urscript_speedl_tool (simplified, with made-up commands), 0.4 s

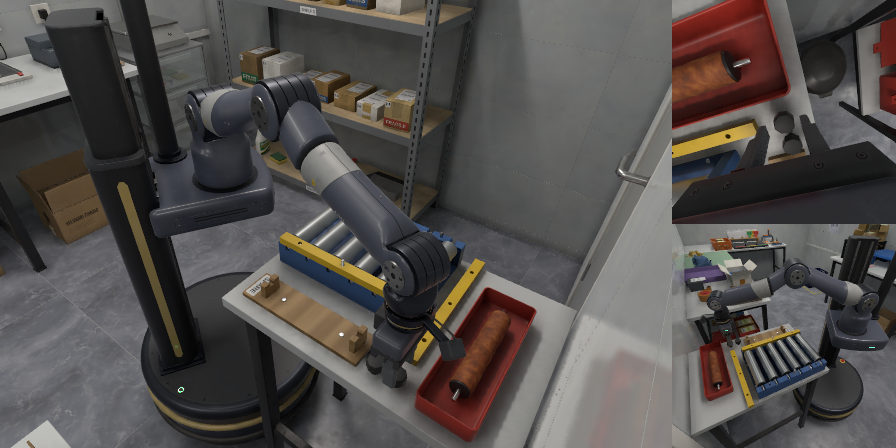R 109 606 412, 1 100 0, -60 0 -80, 46. Base. Camera 1430, 1 61 79, 100 -1 0

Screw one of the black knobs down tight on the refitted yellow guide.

speedl(in_tool([0.001, 0.000, 0.055, 0.00, 0.00, 0.00]), a=5)
rq_move(148)
set_base([0.000, 0.000, 0.000])
